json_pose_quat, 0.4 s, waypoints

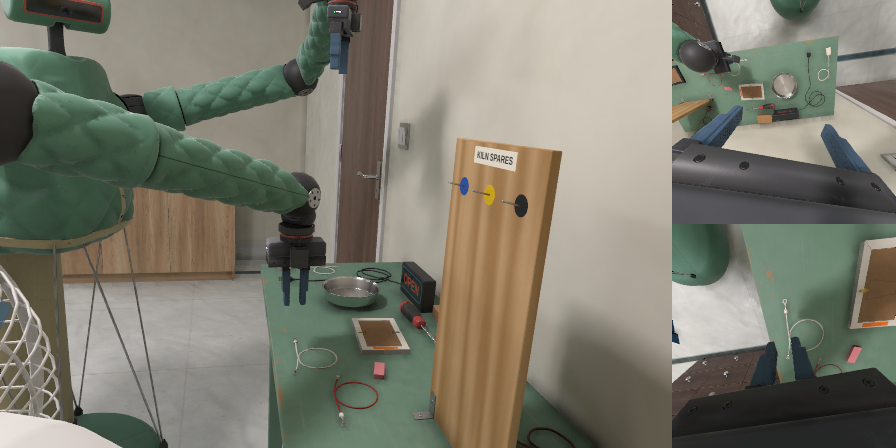R 713 -209 114, 0 0 -100, 91 40 0, 21. L 738 64 582, 0 0 -100, 0 100 0, 110. Camera 919 -1061 477, -15 96 -23, 99 16 5
{"right": {"position": [0.713, -0.209, 0.114], "rotation": [0.000, 0.546, 0.838, -0.001], "gripper": 0.021}, "left": {"position": [0.738, 0.064, 0.582], "rotation": [0.000, 0.001, -1.000, -0.001], "gripper": 0.110}}

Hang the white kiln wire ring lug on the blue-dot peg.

{"right": {"position": [0.717, -0.186, 0.043], "rotation": [0.000, 0.580, 0.814, 0.000]}, "left": {"position": [0.737, 0.063, 0.582]}}
